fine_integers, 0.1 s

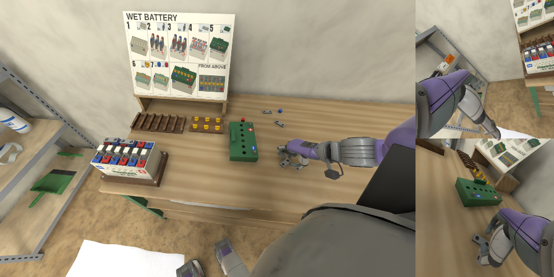R 212 -432 865, 0 0 -100, 99 13 0, 15, tips 17 26 107, 17 68 108, 6 44 74, -10 40 66. L 331 398 1095, 0 0 -100, -100 0 0, 96, tips 15 12 123, 21 -106 124, 4 -106 125, -13 -107 122. Base. Head -27 53. Camera 121 -34 1370, 53 -28 -80, -46 -89 0
21183,-43162,86510,-20683,-23591,32,1522,1707,2571,10657,1722,6811,10817,632,4377,7381,-991,4003,6604,33087,39847,109526,-22219,22205,-37,9600,1505,1199,12309,2109,-10566,12424,398,-10619,12530,-1255,-10690,12154,0,0,0,-4795,9314

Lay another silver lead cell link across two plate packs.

21212,-43121,84990,-20682,-23599,29,1531,1704,2573,10739,1719,6811,10811,632,4380,7394,-989,4013,6553,33087,39825,109533,-22219,22204,-34,9600,1502,1196,12309,2112,-10563,12424,398,-10617,12530,-1257,-10692,12153,12,12,0,-4786,9303
